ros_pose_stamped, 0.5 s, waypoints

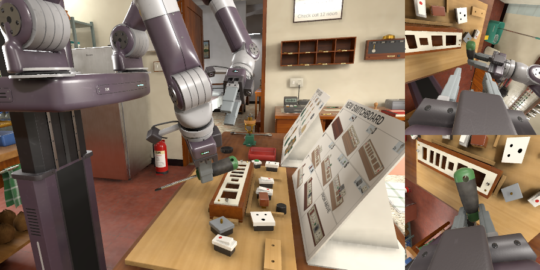R 399 -119 135, -4 46 -89, 49 -76 -42, 27. L 438 -3 249, -12 -70 -70, -1 -71 71, 47. Base. Camera 551 -662 363, -26 93 -24, 96 26 -3
right_pose: {position: {x: 0.3994, y: -0.1186, z: 0.1347}, orientation: {x: -0.937, y: -0.252, z: -0.042, w: 0.236}}
right_gripper: {position: 0.0274}
left_pose: {position: {x: 0.4384, y: -0.0026, z: 0.2488}, orientation: {x: 0.922, y: -0.027, z: -0.057, w: 0.381}}
left_gripper: {position: 0.0473}
base: {forward: 0.0000, left: 0.0000, turn_left: 0.000}

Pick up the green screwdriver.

right_pose: {position: {x: 0.4174, y: -0.0965, z: 0.1572}, orientation: {x: -0.763, y: -0.554, z: -0.225, w: 0.246}}
right_gripper: {position: 0.0000}
left_pose: {position: {x: 0.4381, y: -0.0025, z: 0.2488}, orientation: {x: 0.922, y: -0.027, z: -0.056, w: 0.381}}
base: {forward: 0.0002, left: -0.0002, turn_left: 0.000}
